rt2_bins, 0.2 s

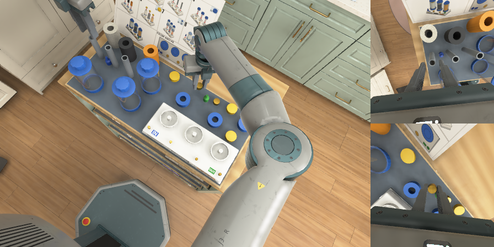R 718 -6 70, 1 0 -100, 66 -75 0, 25. L 627 408 161, 0 0 -100, 0 -100 0, 40. Base. Camera 350 -139 785, 28 13 -95, 55 -83 5

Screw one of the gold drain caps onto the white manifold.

0 98 124 141 128 129 187 254 128 128 128 128 128 128 175 128 128 128
